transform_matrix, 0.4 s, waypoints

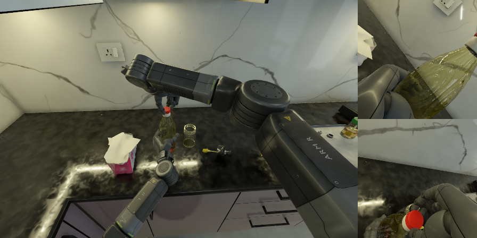R 569 22 264, 0 0 -100, 77 -64 0, 25, tips 9 28 123, 24 67 125, 6 68 124, -10 43 56, -22 41 51. L 589 14 111, 85 -50 -14, -51 -86 0, 49, tips 13 -9 124, 21 -73 125, 4 -72 125, -12 -74 122, -28 -89 109. Base. Head -3 40. Camera 77 -4 624, 76 -4 -64, -5 -100 0
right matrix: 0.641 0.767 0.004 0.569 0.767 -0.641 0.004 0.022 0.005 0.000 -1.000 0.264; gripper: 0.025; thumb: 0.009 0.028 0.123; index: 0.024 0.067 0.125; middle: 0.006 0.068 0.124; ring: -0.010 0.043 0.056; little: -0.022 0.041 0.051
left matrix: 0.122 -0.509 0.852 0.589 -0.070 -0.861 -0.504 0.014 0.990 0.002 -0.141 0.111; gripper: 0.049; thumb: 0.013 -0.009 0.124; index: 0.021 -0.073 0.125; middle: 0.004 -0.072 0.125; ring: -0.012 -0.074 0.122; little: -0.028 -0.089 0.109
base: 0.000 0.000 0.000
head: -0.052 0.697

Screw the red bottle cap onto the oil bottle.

right matrix: 0.762 0.647 -0.002 0.569 0.647 -0.762 -0.005 0.022 -0.005 0.002 -1.000 0.259; gripper: 0.010; thumb: 0.028 0.061 0.109; index: 0.022 0.049 0.118; middle: 0.006 0.054 0.119; little: -0.021 0.041 0.052
left matrix: 0.124 -0.500 0.857 0.589 -0.070 -0.866 -0.495 0.015 0.990 0.002 -0.142 0.111; gripper: 0.034; thumb: 0.014 -0.018 0.124; index: 0.020 -0.068 0.124; middle: 0.004 -0.067 0.123; ring: -0.012 -0.071 0.121; little: -0.028 -0.090 0.109
head: -0.050 0.695
